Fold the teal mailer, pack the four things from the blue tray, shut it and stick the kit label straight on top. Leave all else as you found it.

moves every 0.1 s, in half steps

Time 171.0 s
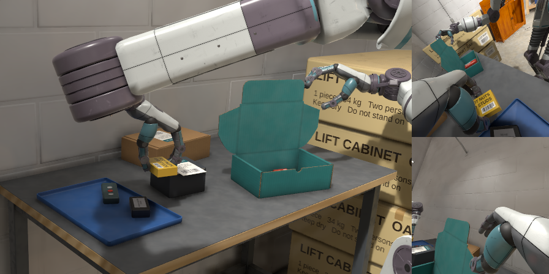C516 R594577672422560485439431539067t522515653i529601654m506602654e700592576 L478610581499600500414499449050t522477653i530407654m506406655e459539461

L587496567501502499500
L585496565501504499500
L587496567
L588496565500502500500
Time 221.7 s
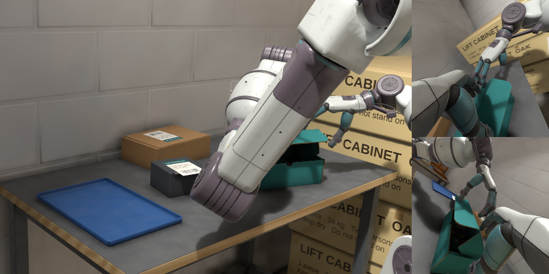C516 R593605654456588516410456495090t522503653i530613654m506613654e711594566 L566595632505599512467513406089t521497653i530387655m506387655e515599510

hold
R486482532499494496500t500498500i500502500m500502500
R472466561497488494500t500495500i500506500m500506500
R452466572496480490500t500491500i500509500m500509500
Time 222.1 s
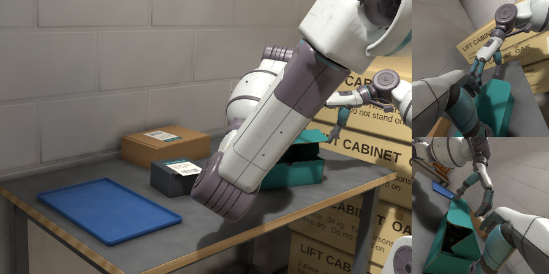C516 R591601660456589514410457492094t522501653i530615654m506615654e707591574 L566594632504599512467513406089t521497653i530387655m506387655e515599510

R441490557493474484500t500490500i500509501m500510500
R431496543492472480500t500489499i500507501m500511500
R431500534494472479500t500492499i500505500m500509500
R425510529492476477500i500505499
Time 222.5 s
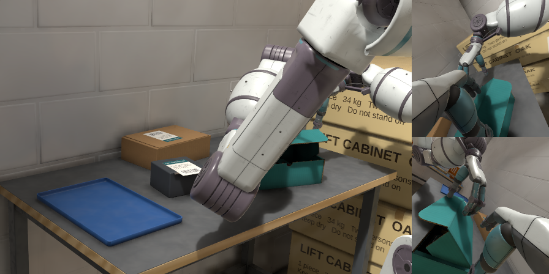C516 R578601669466594502408468476119t521488652i530626655m506628655e689580594 L566595633504599512467513406089t521497653i530387655m506387655e514598510

R421520527490480474500m500502500
R417528523488484470500
R417538517490490469500 L500500500500500500500
R419552507491496467500
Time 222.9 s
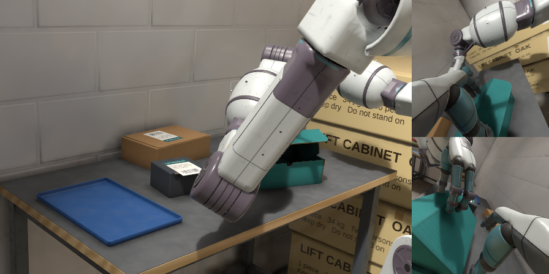C516 R563607673486599491407484467119t521486652i530628654m506630655e666567607 L566595633504599512467512406089t521497653i530387655m506387655e515598510

R425564499491498467500
R441576489494498473500
R460580483496500481500
R482558487
